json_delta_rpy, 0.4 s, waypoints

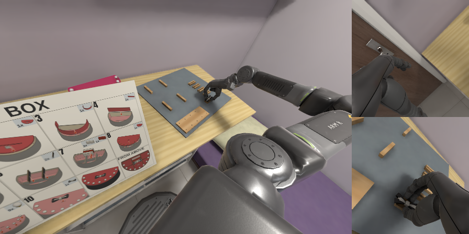R 307 -607 35, 0 -1 -100, 100 0 0, 17, tips 14 32 124, 24 63 125, 7 64 124, -9 41 58, -22 41 52. L 658 376 281, -1 0 -100, -89 45 1, 96, tips 15 13 123, 23 -104 125, 6 -106 126, -10 -40 66, -21 -39 59. Base. Head -47 43. Camera 144 -62 455, 35 -53 -77, -72 -68 14

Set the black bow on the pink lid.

{"right": {"position": {"x": 0.5, "y": 0.3, "z": 7.5}, "rotation": {"roll": 0.0, "pitch": 0.0, "yaw": -0.2}, "grip": 0.02, "thumb": {"thumb_x": 2.1, "thumb_y": 10.4, "thumb_z": -2.9}, "index": {"index_x": -1.1, "index_y": -5.8, "index_z": -1.7}, "middle": {"middle_x": -1.0, "middle_y": -5.0, "middle_z": -2.0}, "ring": {"ring_x": -1.0, "ring_y": 0.8, "ring_z": -0.9}, "little": {"little_x": 0.0, "little_y": 0.9, "little_z": -0.8}}, "left": {"rotation": {"roll": -0.1, "pitch": 0.0, "yaw": 0.0}, "thumb": {"thumb_x": 0.1, "thumb_y": 0.0, "thumb_z": 0.0}, "index": {"index_x": 0.0, "index_y": -1.5, "index_z": 0.0}, "middle": {"middle_x": 0.0, "middle_y": -0.2, "middle_z": 0.0}, "little": {"little_x": 0.2, "little_y": 0.0, "little_z": -0.1}}, "base": {"forward": 0.1, "left": 0.0, "turn_left": 0.0}}
